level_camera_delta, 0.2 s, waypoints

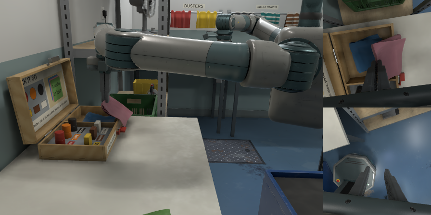R 282 268 1272, 0 100 0, 47 0 88, 40. L -220 310 1054, -3 100 0, 100 3 -3, 4. Base. Camera 426, 0 31 95, 100 -1 0

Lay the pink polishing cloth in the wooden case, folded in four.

R500500500 L478510501500500503500
